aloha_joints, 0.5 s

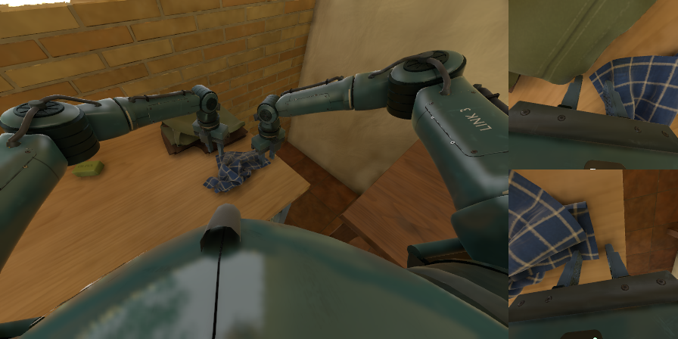R joints 93 21 -119 79 99 -64 24, 515 -117 17, 0 -1 -100, 51 -86 1, 40. L joints 85 11 -102 60 90 -75 18, 569 70 35, 4 2 -100, -51 -86 -3, 35. Torso joints 373. Base. Head -8 52. Camera 101 -11 494, 61 -9 -79, -14 -99 0
[1.476, 0.200, -1.787, 1.042, 1.572, -1.313, 0.317, 0.32, 1.627, 0.369, -2.077, 1.377, 1.726, -1.116, 0.419, 0.36, 0.373, 0.000, 0.000, 0.000, -0.140, 0.908]

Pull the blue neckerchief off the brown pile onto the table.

[1.453, 0.203, -1.763, 1.021, 1.620, -1.340, 0.265, 0.27, 1.628, 0.369, -2.075, 1.374, 1.729, -1.118, 0.416, 0.36, 0.372, 0.000, 0.000, 0.000, -0.139, 0.908]
